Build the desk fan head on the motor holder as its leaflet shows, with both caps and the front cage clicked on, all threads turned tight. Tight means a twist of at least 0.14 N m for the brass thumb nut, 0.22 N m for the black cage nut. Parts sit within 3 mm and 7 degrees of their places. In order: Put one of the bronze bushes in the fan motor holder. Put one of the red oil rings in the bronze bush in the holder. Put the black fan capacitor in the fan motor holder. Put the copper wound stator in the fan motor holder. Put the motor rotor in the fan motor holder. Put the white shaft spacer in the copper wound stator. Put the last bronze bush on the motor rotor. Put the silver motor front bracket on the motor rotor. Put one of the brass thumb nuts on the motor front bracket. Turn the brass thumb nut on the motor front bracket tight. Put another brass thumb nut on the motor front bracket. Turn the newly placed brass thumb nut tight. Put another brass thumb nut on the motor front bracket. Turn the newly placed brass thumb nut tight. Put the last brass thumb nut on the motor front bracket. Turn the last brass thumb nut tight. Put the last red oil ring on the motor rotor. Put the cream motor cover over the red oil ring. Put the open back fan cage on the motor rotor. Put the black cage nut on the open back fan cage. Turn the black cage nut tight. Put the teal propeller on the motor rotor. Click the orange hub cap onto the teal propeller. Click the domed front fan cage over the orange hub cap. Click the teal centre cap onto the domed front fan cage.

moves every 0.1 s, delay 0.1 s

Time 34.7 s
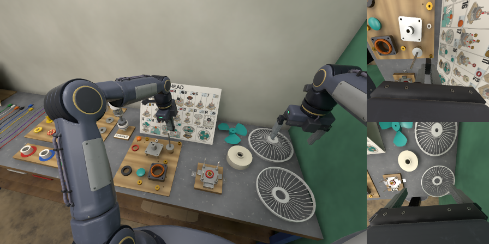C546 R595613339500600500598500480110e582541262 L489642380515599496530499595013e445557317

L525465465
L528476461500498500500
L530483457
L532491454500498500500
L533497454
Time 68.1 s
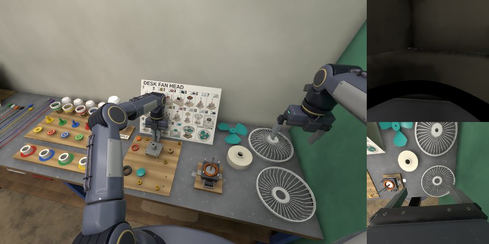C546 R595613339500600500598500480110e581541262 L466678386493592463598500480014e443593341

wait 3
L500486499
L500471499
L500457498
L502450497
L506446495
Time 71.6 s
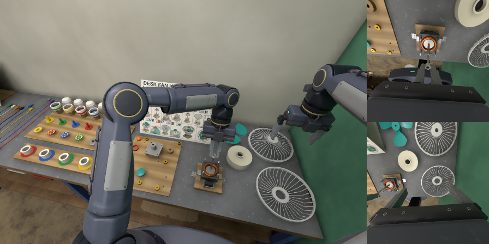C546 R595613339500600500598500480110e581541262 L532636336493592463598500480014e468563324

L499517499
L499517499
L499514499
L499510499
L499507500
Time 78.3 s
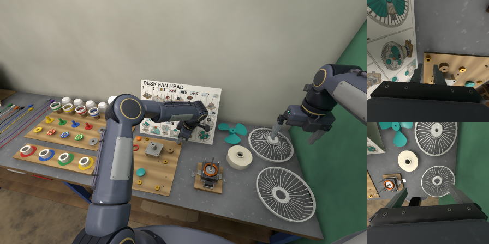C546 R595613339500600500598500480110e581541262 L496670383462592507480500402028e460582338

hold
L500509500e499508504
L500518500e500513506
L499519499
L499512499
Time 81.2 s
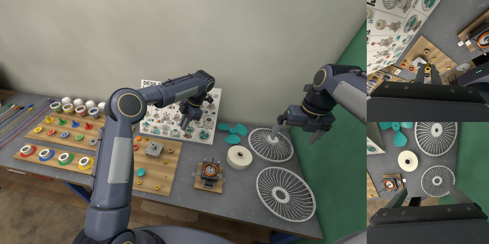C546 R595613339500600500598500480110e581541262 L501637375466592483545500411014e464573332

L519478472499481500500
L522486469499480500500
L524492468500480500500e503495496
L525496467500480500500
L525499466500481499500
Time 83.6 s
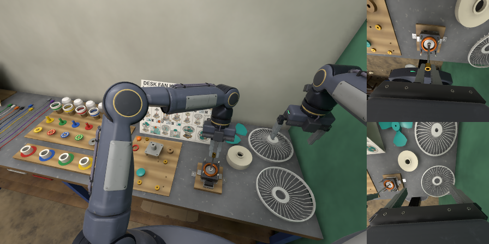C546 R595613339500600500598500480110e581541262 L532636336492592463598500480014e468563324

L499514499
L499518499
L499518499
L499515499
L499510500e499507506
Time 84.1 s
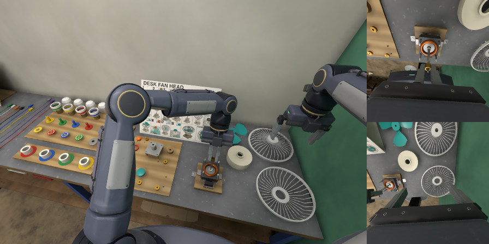C546 R595613339500600500598500480110e581541262 L532644336492592463598500480014e469565325

L499507500
L499505499
L500503498
hold
hold
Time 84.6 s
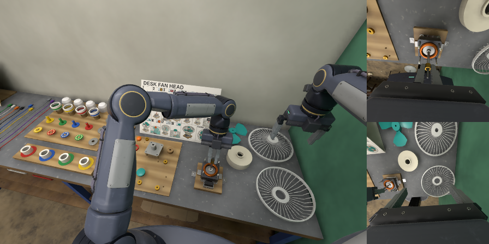C546 R595613339500600500598500480110e581541262 L532647336492592463598500480014e469567327

hold
L499507500
L499515500
L499519499
L499519499
L499519499
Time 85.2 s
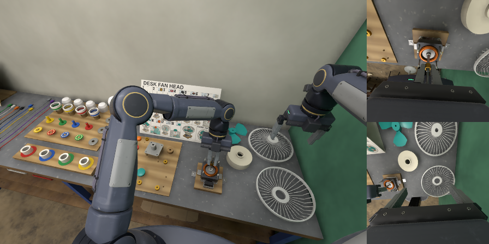C546 R595613339500600500598500480110e581541262 L532652336492592463598500480014e470569328

L499518499
L499514499
L499509499
L499504500
hold
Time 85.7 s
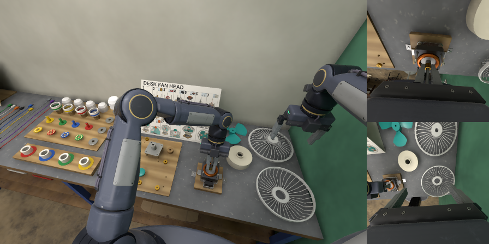C546 R595613339500600500598500480110e581541262 L532661336492592463598500480014e471572331

hold
hold
L499500499500500500510
L499500499500500500508
hold
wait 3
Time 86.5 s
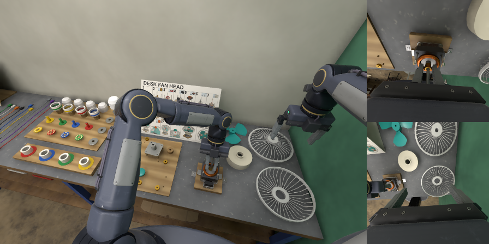C546 R595613339500600500598500480110e581541262 L532661336492592462598500480024e471572331

hold
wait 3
L500486499
L500473499
L500462499
L499458499
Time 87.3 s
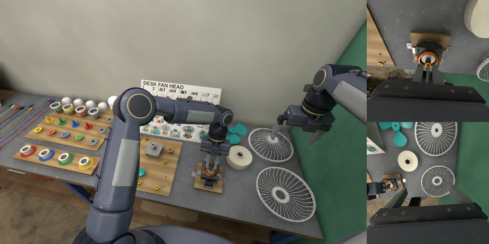C546 R595613339500600500598500480110e581541262 L532656336492592463598500480022e470570329

L499457499
L498460500e494490492
L491466503501500500500
L482476508503500499522
L469484515505500499500
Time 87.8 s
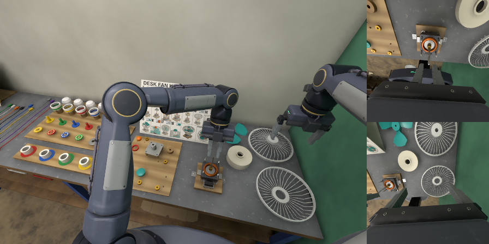C546 R595613339500600500598500480110e581541262 L530635337492593463598500480022e467563324

L457490520505500499500
L451494524506500499500
L452496524506500499500
L451498524507500499500
L452499523507500499500e470495489
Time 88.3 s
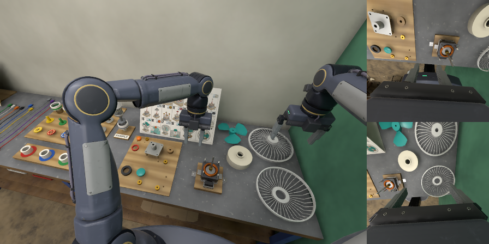C546 R595613339500600500598500480110e581541262 L509630348495596473598500480044e451556317

L452501523506501499500
L453504523506500499500
L453509523507500499500
L455514522507500499500
L457523521506500499500
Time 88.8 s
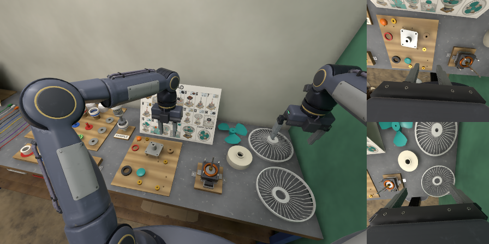C546 R595613339500600500598500480110e581541262 L484632360497599485598500480044e437554311

L463531518506500499500
L472539514507500499500
L480544510507500499500
L489541506506500499500
L495535503504500499500e494511510
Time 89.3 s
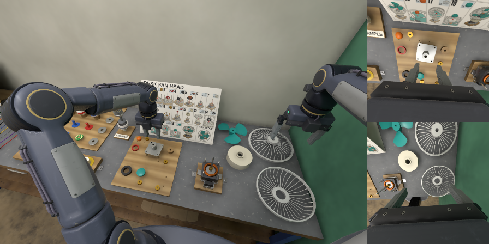C546 R595613339500600500598500480110e582541262 L467650370499600496598500480044e430557311

L498523500503500499500
L499513499
hold
hold
hold
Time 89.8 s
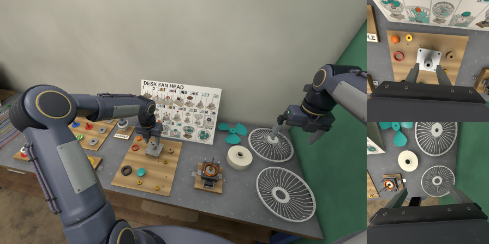C546 R595613339500600500598500480110e582541262 L465661370500600500598500480044e429560315

hold
hold
L501499499
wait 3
L500508499
L501516499
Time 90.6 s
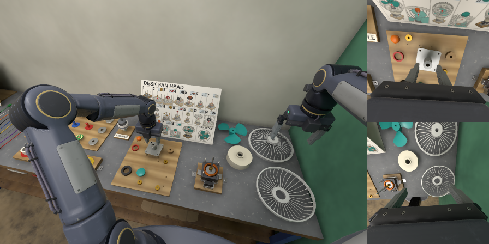C546 R595613339500600500598500480110e582541262 L465661370500600500598500480044e429560315

L501518499
L500515499
L500511499
L500508499
L500504499
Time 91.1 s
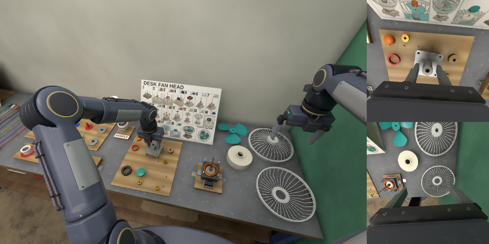C546 R595613339500600500598500480110e582541262 L466669370500600500598500480044e430563318

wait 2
L500499499500500500460
L500500499500500500460
L500500499500500500460
hold
L500499499500500500461
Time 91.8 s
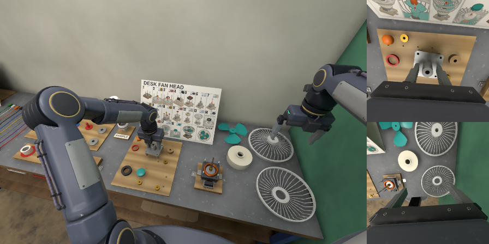C546 R595613339500600500598500480110e582541262 L466670370500600500598500480039e430564319

hold
hold
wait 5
L500485499
L500470499
L502456498500499500500
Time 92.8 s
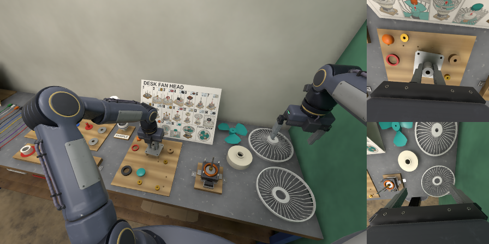C546 R595613339500600500598500480110e582541262 L466669370500600500598500480025e430563318

L505450497
L509446495500498500500
L512447493e502485482
L518451490500499500500e504488485
L524453487500499500500e507489487
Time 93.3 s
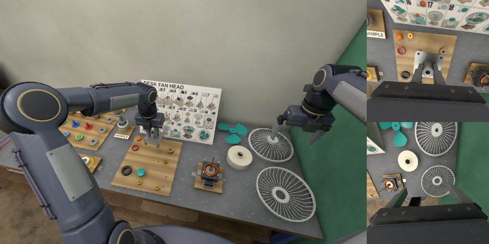C546 R595613339500600500598500480110e581541262 L469643369500600500598500482025e430554307

L532460483500498500500
L537467480
L543476477500499500500
L545484476500499500500
L548492474
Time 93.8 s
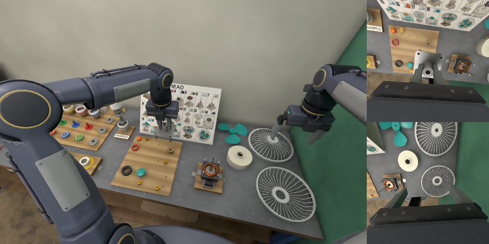C546 R595613339500600500598500480110e581541263 L486623360500600500599500484025e436548302

L549497474500498500500
L549500474
L548501474
L549502474500499499500
L547504475500498499500e528506513
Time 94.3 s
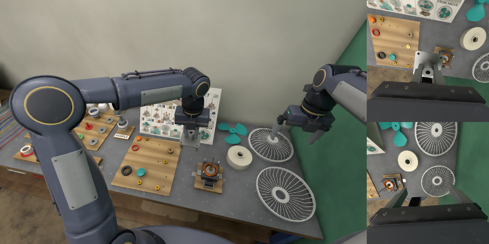C546 R595613339500600500598500480110e581541263 L512622347500600500599501487025e447548306

L543509477
L534515481500499500500
L520520488
L506522495
L499518499
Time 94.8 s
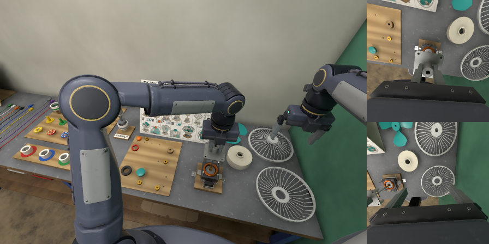C546 R595613339500600500598500480110e581541263 L532628337499600500599501489025e460551311

L499510500
L499504499
hold
hold
hold
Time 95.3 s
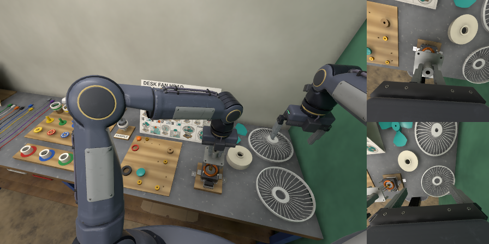C546 R595613339500600500598500480110e581541263 L532634337500600500599500489025e461552313

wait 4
L499507500
L499515500
L499518499
L499517499
L498514499
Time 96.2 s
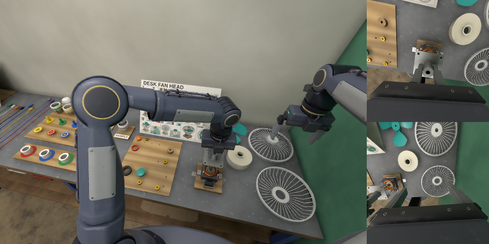C546 R595613339500600500598500480110e581541262 L532639337500600500599500489025e462553314

L499510499
L499507499
L499506499
hold
hold
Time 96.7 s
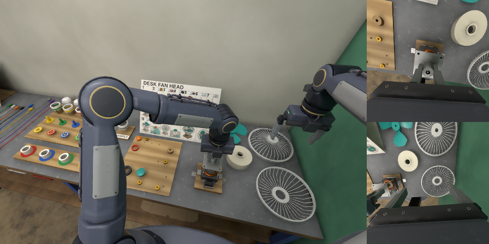C546 R595613339500600500598500480110e581541262 L532645337500600500599500489025e464554316

hold
L500502500
L500505500
L499506499
L499505499
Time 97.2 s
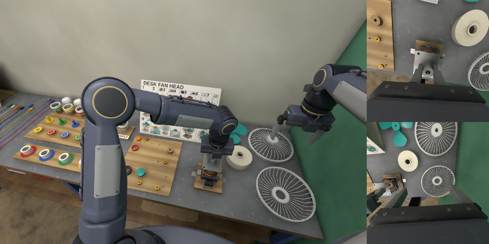C546 R595613339500600500598500480110e581541262 L532647337500600500599500489025e464555316

L499503499
hold
hold
hold
L499505499
L499512499
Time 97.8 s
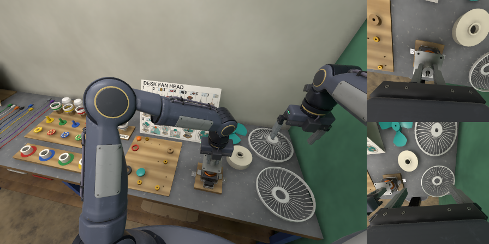C546 R595613339500600500598500480110e581541262 L532648337500600500599500489025e464555317

L499515499e502507508
L499513499
L499510499
L499507499
hold
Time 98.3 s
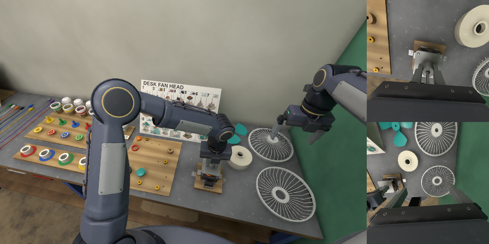C546 R595613339500600500598500480110e581541262 L532655337500600500599500489025e466558319

hold
hold
L499500499500500500511
hold
hold
hold
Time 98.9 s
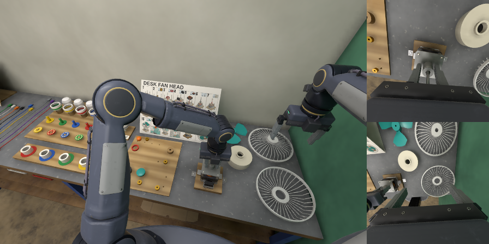C546 R595613339500600500598500480110e581541263 L532656337500600500599500489036e466558320

hold
hold
L500486500
L500471500
L499460499
L498458499
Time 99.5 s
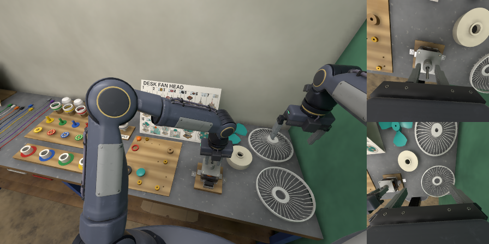C546 R595613339500600500598500480110e581541262 L532648337500600500599500489036e465556318

L494462501
L488468503500500500497
L472477509500501500500
L457485514500502500500e466494490
L449493517
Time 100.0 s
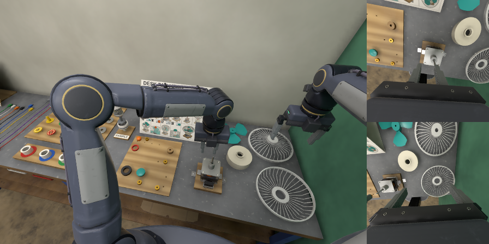C546 R595613339500600500598500480110e581541263 L524632340500600500599500488033e456550311

L447497517500502500500
L447501517
L448506517500502500500
L452516516
L456527514500502501500
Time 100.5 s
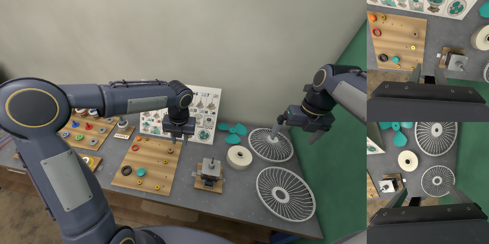C546 R595613339500600500598500480110e581541263 L496632349501600500599499485033e439548303

L466538510500502501500
L474546508500502500500
L482550506500502500500e495516522
L488552503e498519526
L494547501500501500500
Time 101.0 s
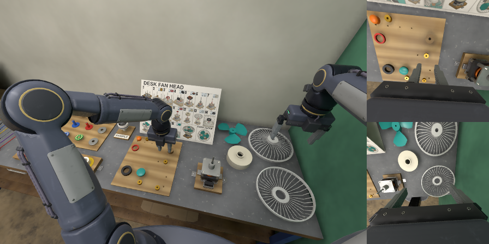C546 R595613339500600500598500480110e582541263 L482655354500600499598500481033e434553308

L498538500501501500500
L499525499501501500500
L500513499
L500505499
hold
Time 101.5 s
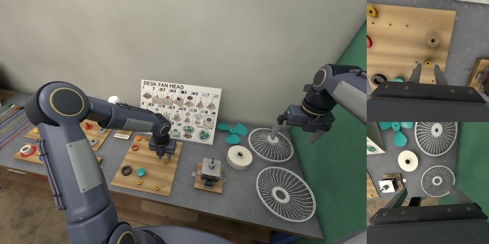C546 R595613339500600500598500480110e582541262 L481671355500600500598500480033e435559317

hold
hold
L500509499
L500518499
L500518498
L500512499
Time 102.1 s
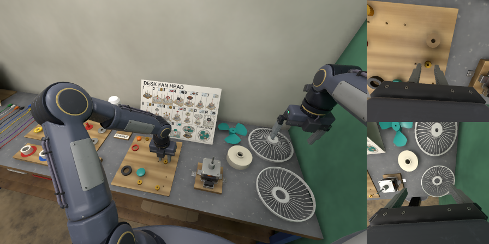C546 R595613339500600500598500480110e581541263 L481675355500600500598500480033e437561319

L499506499
hold
hold
L500499499500500500467
hold
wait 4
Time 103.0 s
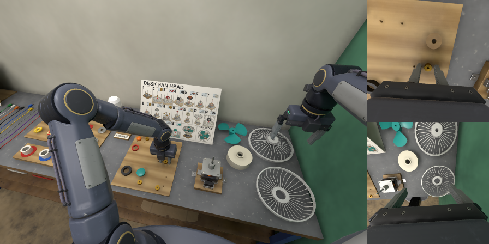C546 R595613339500600500598500480110e581541262 L481678354500600500598500480033e437563321

hold
hold
hold
hold
L500488499500498500500
L500476499500494500500
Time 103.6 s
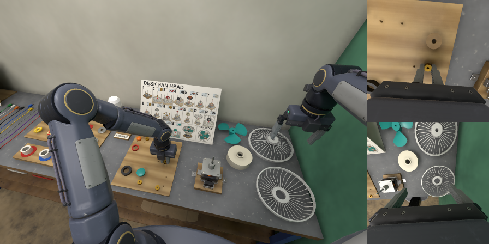C546 R595613339500600500598500480110e581541262 L481678354500600500598500480018e437563321

L501468499500489500500
L502466498500484500500
L503466497500482500500
L505465496500481500500e499486482
L508466495500481500500e500488483
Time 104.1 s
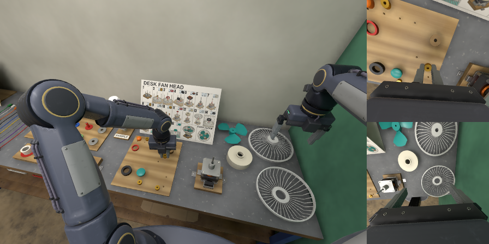C546 R595613339500600500598500480110e581541262 L481663354500600500600500502018e437555312

L511467494500482500500
L514469491500482500500
L518472489500481500500
L522477487500481500500
L525481485500481500500
